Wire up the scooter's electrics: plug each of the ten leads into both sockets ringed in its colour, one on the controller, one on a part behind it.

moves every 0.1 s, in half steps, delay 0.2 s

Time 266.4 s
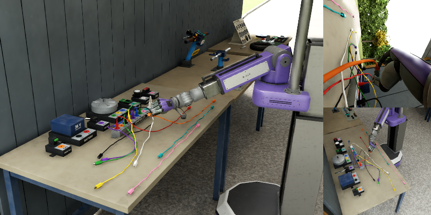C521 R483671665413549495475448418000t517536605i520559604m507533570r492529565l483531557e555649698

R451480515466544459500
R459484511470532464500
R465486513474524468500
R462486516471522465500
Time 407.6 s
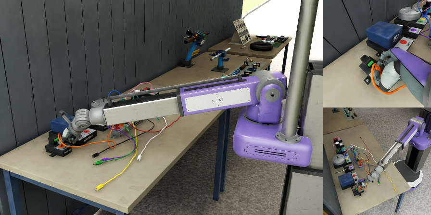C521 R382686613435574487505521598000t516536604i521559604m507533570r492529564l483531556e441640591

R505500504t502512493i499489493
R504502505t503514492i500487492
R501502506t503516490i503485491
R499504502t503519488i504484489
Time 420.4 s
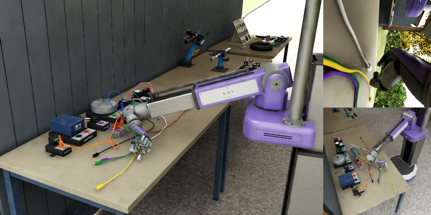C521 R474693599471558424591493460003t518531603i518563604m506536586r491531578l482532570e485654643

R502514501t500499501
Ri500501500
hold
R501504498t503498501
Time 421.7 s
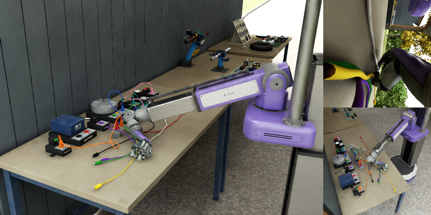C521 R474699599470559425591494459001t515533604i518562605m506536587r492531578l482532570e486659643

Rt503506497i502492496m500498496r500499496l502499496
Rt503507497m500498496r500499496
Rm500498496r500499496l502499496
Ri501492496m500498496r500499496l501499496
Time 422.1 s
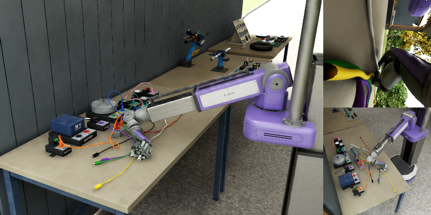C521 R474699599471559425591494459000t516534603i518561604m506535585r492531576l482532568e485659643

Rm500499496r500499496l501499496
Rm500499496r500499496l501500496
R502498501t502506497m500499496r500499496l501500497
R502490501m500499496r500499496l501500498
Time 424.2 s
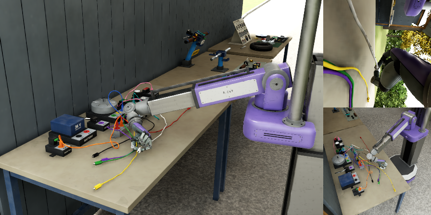C521 R474688600470559425591493458000t518535604i519560604m507533572r492529565l483531558e486650643

R501476531497518500500
R501474538496522499500
R503470545494528498500
R503468552494534498500
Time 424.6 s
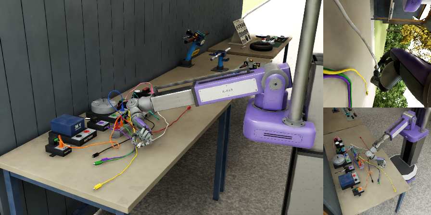C521 R473684605463558427586492450000t518535604i519560604m507533570r492529564l483531557e490647648

R502464560493540500500
R502464567490546500500
R503462575488554499500
R503462581488562499500t500512492i502489493
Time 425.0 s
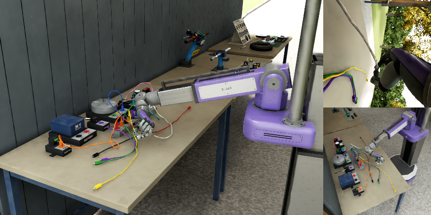C521 R473678615448556435572488432000t518535604i519560604m507533570r492529564l483531557e500643658

R504460586486572499500t501515491i503487492
R502460592484580498500t501516489i503485490
R503460598481580495500t502518488i504484489
R503462598478578496500t502520486i504482487
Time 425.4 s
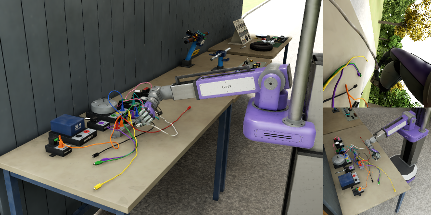C521 R471670633425552459537480409000t518535604i519559604m507533570r492529564l483531557e519639668

R502462600474574495500t502521486
R501464597471568495500t501521485
R503468598468564498500
R503470598466562499500
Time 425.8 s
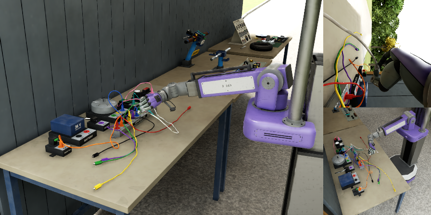C521 R471662654415552495483464408000t519535604i519559604m507533570r492529564l483531557e537635671

R502474600463560502500
R500476598462558504500
R501480597460554502500
R502480595459554504500
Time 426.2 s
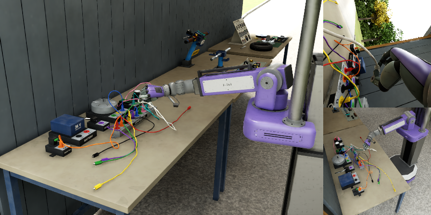C521 R471656676419556519447445436000t519536604i519559604m507533570r492529564l483531557e545633674

R501484597458554506500
R501488597457552507500
R500492598455550509500
R500494598455550509500
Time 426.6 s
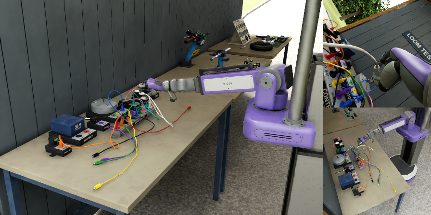C521 R471652697428563530431431479000t519536604i519559604m507533570r492529564l483531557e546632677

R500496596456550511500
R500498596456548511500
R498502597455548513500
R500504598455548513500
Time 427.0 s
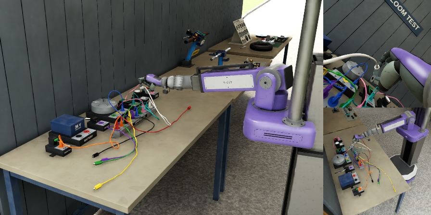C521 R471652717435569532436428526000t519536604i519559604m507533570r492529564l483531557e542631682

R501506597453548515500
R502506600452550516500
R500506598454552517500
R500508596454552517500
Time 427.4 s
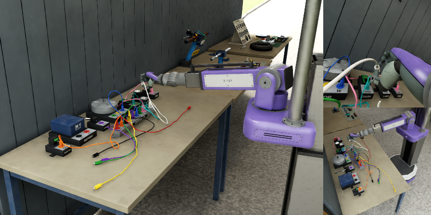C521 R470654737439574528459440568000t519536604i519559604m507533570r492529564l483531557e534629691

R498512592455550516500
R498514584457544513500
R497516576461538511500
R498514569465534509500
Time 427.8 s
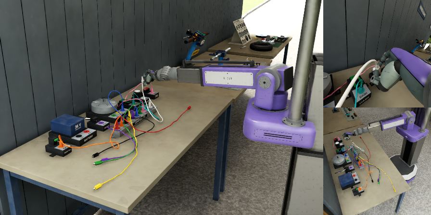C521 R470656757440576524494465594000t519536604i519559604m507533570r492529564l483531557e524626703

R499516560471528508500
R502516557473524509500
R499516550475520506500t500519485i503484489
R500514543478516506500t500515489i502488493m500499499r500500498l500500499
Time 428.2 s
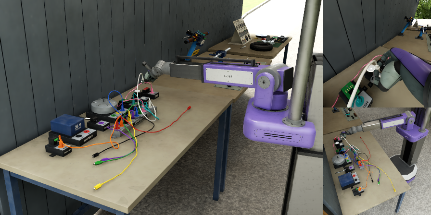C521 R469660771440578519519491598000t519536604i519559604m507533570r492529564l483531557e516623717

R502514534484514505500t499510492i501492496r500500497
R502516527486512505500r500500498
R501524518490508503500
R502532514493506502500l501500501
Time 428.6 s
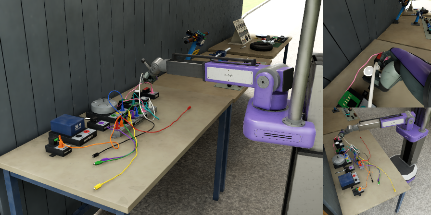C521 R469664781438577514532508595000t518536604i521560604m507532569r492529563l483531556e512622729

R502546507
R502558504
R503560500
R501550498
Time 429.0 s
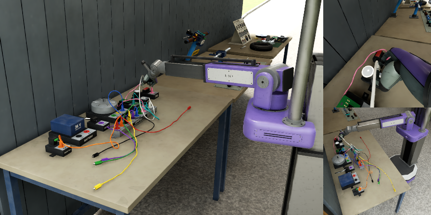C521 R469671784438577513536514592000t518536604i519560604m507532569r493529563l483531556e510627733

R501536498
R501520498
R503508500
hold
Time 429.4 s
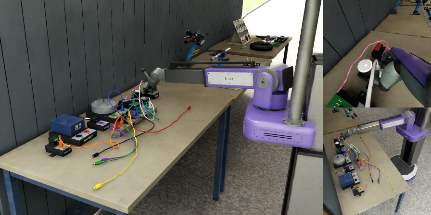C521 R469682784438577513536514592000t518536604i519560604m507532569r493529563l483531556e510637733

hold
hold
hold
R501498498
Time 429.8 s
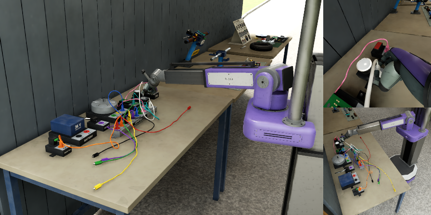C521 R469684784438577513536514592000t518536604i519560604m507532569r493529563l483531556e510638733

R501496496
hold
R500496497
hold
hold
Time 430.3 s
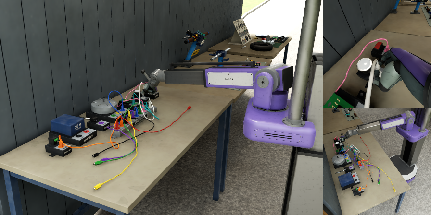C521 R469683784438577513536514592000t518536604i519560604m507532569r493529563l483531556e510638733

R501500498498500496500
R501502498495500494500
R501506498495500491500
R501510498495500491500
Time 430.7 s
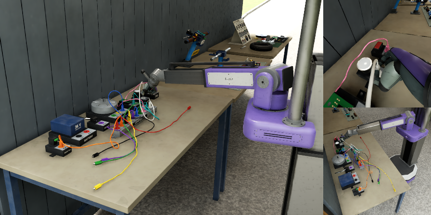C521 R469684784439578512536514592000t518536604i519560604m507532569r493529563l483531556e510638733

R501512498
R501510498
R502506497
R501504496
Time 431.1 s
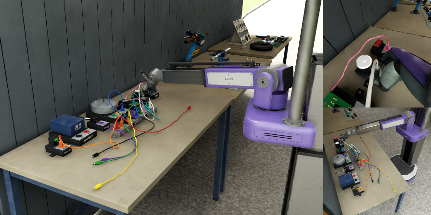C521 R469686783443582510537515592000t518536604i519560604m507532569r493529563l483531556e507638734

R502502497
R504500501
R504500505
R501502506t500512492i502488494m500501501r499500500
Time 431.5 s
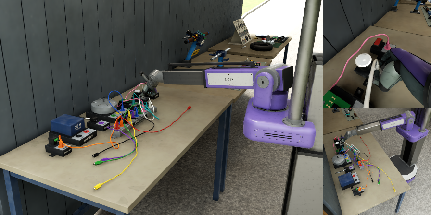C521 R469688783443582510537515592000t518536604i519560604m507532569r493529563l483531556e508639734

R498502503t501514491i503487493
R496502499t500512492i502489494
Rt501514491i502487493
Rt501512492i501489494r500500499
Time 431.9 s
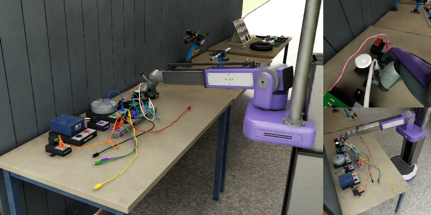C521 R469688784443582510537515592000t518536604i520560604m507533570r492529563l483531556e507640735

Rt501514490i502487493
Rt501516489i500486491
Rt502518488i502484490
Rt502520485i503482488
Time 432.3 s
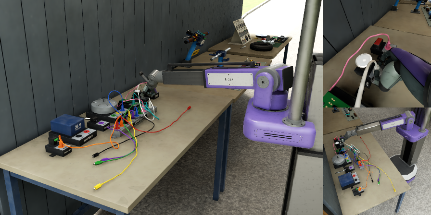C521 R468688784443582510537515592000t518536604i520560604m507533570r492529563l483531556e507640734

hold
hold
R502504497t503523481i505479485
R502510497t503526477i505477481
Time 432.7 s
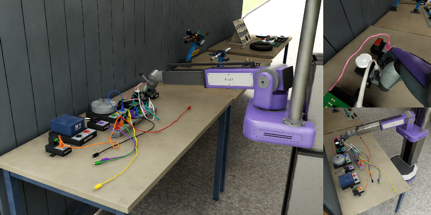C521 R468688784443582510537515592000t518536604i519559604m507533570r492529563l483531556e507640735

R501514498i505476481
R500518497i506476481
R500520497498500499500t502526477
R497522498
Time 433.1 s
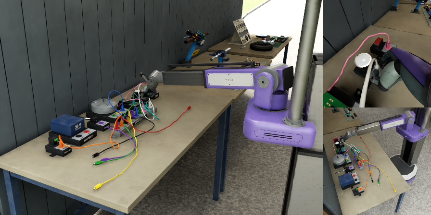C521 R469689784443581510537515592000t520537604i519559603m507533570r492529563l483531556e507641735

R497516498
hold
hold
R498508499
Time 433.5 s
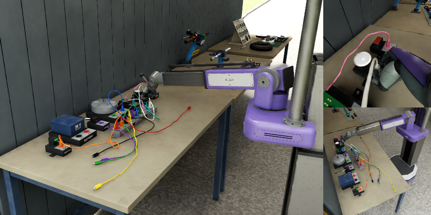C521 R469690784443582510537515592000t520537604i519559603m507533570r492529563l483531556e507642735

R498502499
R501496498
R501490498
R501490498
hold
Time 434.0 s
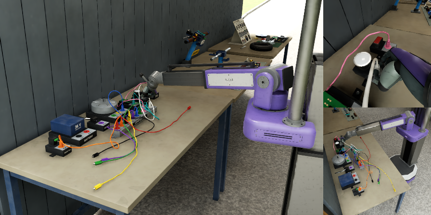C521 R469690784443582510537515592000t520537604i519559603m507533570r492529563l483531556e507642735

R501492498502500501500
hold
Rt502526475
Rt501523482i504481486
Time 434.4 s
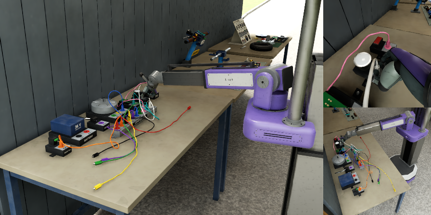C521 R469690784443582510537515592000t519537604i519559604m507533570r492529563l483531556e507641734

R501500498t500508495i501493496
R501508498t501500500i500501500r500499500l499500500
Rt501499500r500500499l500500499
Rt500499500r500501500l501500500
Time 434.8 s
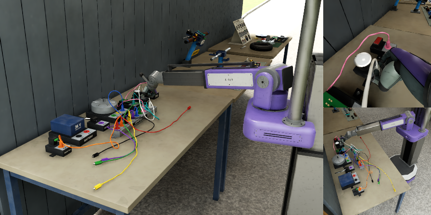C521 R469690784443582510537515592000t519537604i519560604m507533570r492529563l483531556e507641734

Ri500501500r500501500l501500500
R503500500t500497500i500502501
R503494500t499493500i499506501m500500505r500500503l500500502
R501490498t498490499i498509501m500501510r499501506l500500509
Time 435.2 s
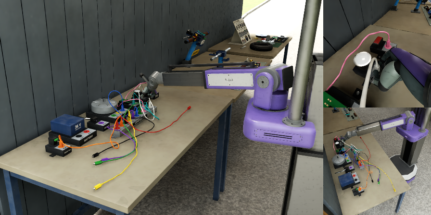C521 R469691784443582510537515592000t520535605i519562604m507533570r492529564l483531556e507642734

R501490498t498494499i499505500m500502511r499500506l500500507
R501490498m499503510r499499507l500501509
R507488498i500499500m500501503r500500506
R511482496498500499500t500501500m500501503r500501503l500502505
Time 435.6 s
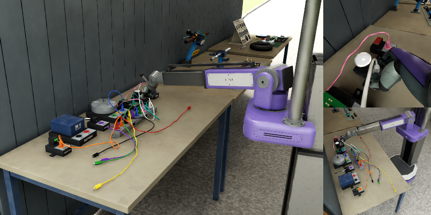C521 R469689784443582510537515592011t518526604i517570605m507534579r492530570l482530562e507641734

R518472493496498489500m500501503r500501502l500502504
R523464490490496477500r500501502l500501502
R527456488484494462500r500501502l500501502
R530452488478492450500m500501501
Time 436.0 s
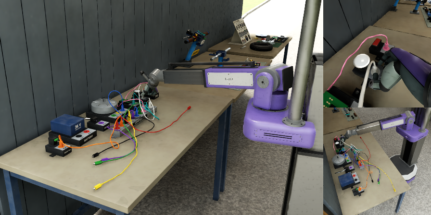C521 R471686783446583509537515592011t518526604i517569605m507535585r492530576l482532568e508637734

R527454488475490443500
R523460490477490447500
R516470492484494465500
R511482496494498485500
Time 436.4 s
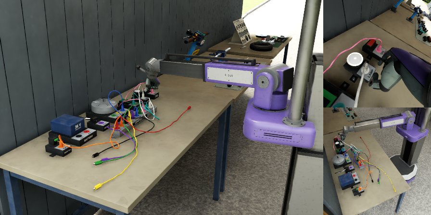C521 R478678780475597495537515592011t518527604i517569605m507536586r492531578l482533570e501623738

R515476494500496493500
R522464491502492494500
R537458485507482488500
R552460482512472481500
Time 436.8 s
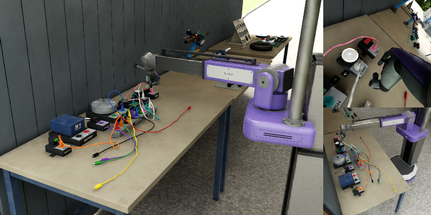C521 R481673779492599488536514592011t518527604i517569605m507536586r492531578l482533570e497618740

R567462476518458473500
R580464471522448464500
R588472467523442460500
R592482465524440458500
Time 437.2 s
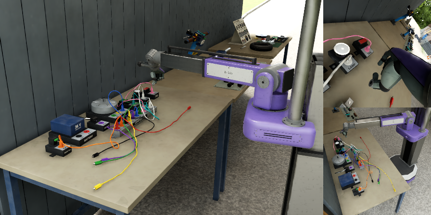C521 R492665776506600496518503598011t518527604i517569605m507536586r492531578l482533570e506613732

R596494463526438457500
R595506462526438457500
R594522464524438458500
R592534465526440460500
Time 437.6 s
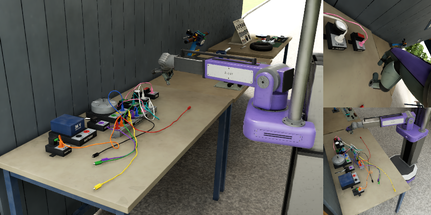C521 R512661770531592523473486595011t518527604i517569605m507536586r492531578l482533570e525615716

R591546467526442460500
R586552467523444460500
R571554474517452468500
R557554478514464475500
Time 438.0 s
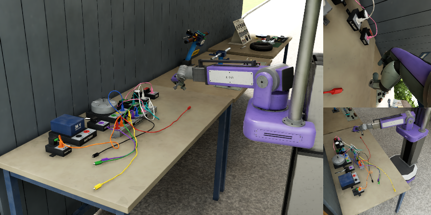C521 R531667765539574555431484570011t518527604i517569605m507536586r492531578l482533570e550627701

R534550486508478486500
R519546492503488492500
R507532498
R503518500
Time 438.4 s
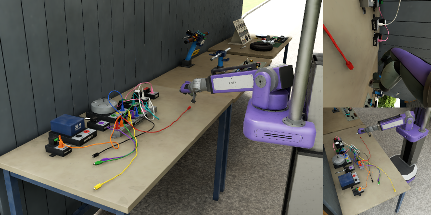C521 R543677761534560573412492547011t518527604i517569605m507536586r492531578l482533570e566638694

R500506500500500500500
R500502500
hold
hold
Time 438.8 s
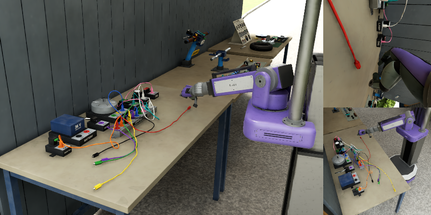C521 R544682761533559574411493545011t518527604i517569605m507536586r492531578l482533570e567642694

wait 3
R500500500
hold
R500500500
hold
hold
R500510500t500503500i501497500l501500501
R500522500500498500500t500505499i501495498m500499499r500500499l501499500
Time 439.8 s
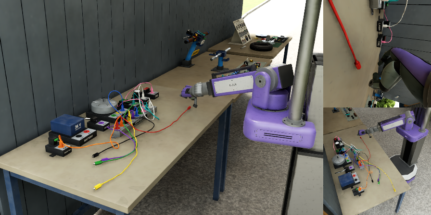C521 R544682761533559574411493545011t518527604i517569605m507536586r492531578l482533570e567643694

R500532500500496500500t500501500i500499500m499500500r499500500l500500501
R500538500500494500500t500501500i500498500
R500542500t500507497i501491496m500499498r500499497l501500498
R500544500500496500500t500499500i500499500m500500501r501500500l501500500
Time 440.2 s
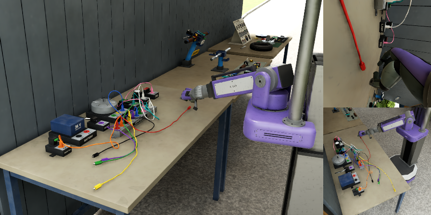C521 R544688761532559575410493543006t518530604i518566605m506536586r491531578l482532570e567646695

R500542500t500498501r500501500
R501536498t500497502i499505502r500501501
R501526498
R500516500
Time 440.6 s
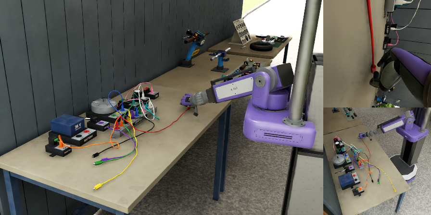C521 R543697761530559575409493541005t518530603i518564604m506536587r492531578l482532570e568654696

R500508500
hold
Rt503499501
Rt504498502
Rt503500501i500499500
Rt503504501i501496500
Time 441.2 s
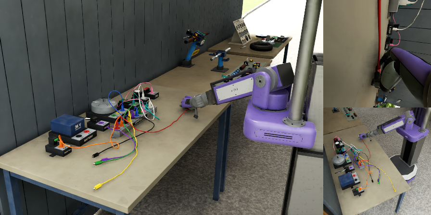C521 R543699761530559575409493541005t515531603i518566605m506536587r492532578l482532570e568657696

hold
hold
R500504503i501495499
hold
Rt502502501i501495499
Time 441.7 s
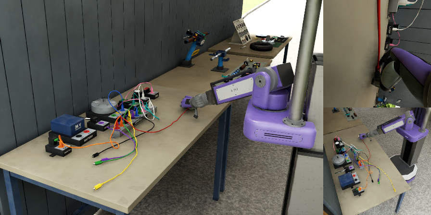C521 R543699761530559575409493541002t515534604i518565605m506536587r492532578l482532570e568656696

Ri501495499
Rt502499500i500498499m500500499
Rt503502498i501495497m500499497r500499497l501500498
Rt503505497i502492496m500498496r500499496l501499496
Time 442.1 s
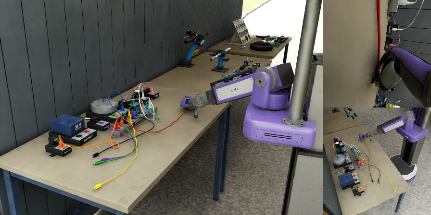C521 R543699761530559575409493541000t515535604i518563605m506536587r492532578l482532570e568656696

Rm500498496r500499496l502499496
Rt502506498m501498496r500499496l502499496
Rm501498496r500499496l501499496
Rm500499496r500499496l501499496
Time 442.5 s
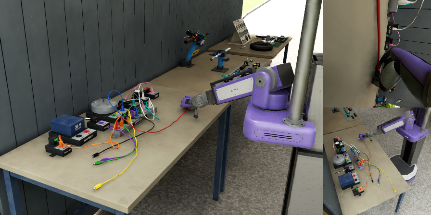C521 R543699761530559575409493541000t516535603i519562604m506534583r492531575l483531566e568657696

R500502500500500500500i501492497m500499496r500499496l501499496
R500500500m500499496r500499496l501500497
R500492500t502506497m500499496r500499496l500500498
R503480500m500499496r500499496l500501498
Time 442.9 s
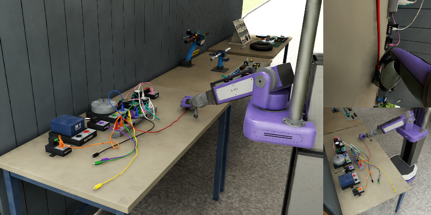C521 R543699761530559575409493541000t516535603i518562604m507533578r492529570l484530561e568656696

R501472498t502506497i501495497m500500496r500500496
R501472498t501504498i501497499r500500496l500501499
R501482498t500503498i500498499m500501499r500501498l500500501
Rm500501501l500500502
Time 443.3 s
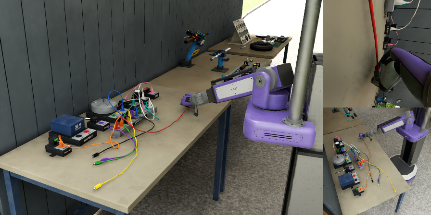C521 R543695761530559575409493541000t517535604i519561604m507532573r492529566l483531558e568654695

Rm500501502r499501500l501500503
Rr499500500
R500498500t500504498i501496498m500500502r499500501l501500503
R500494500t500507496i501493496
